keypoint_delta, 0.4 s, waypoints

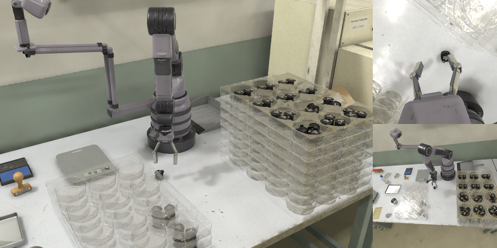R -74 751 1168, -1 98 -17, -99 1 13, 57. Camera 1621, 0 46 89, 100 0 0

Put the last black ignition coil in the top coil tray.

R477543515493501494495500506
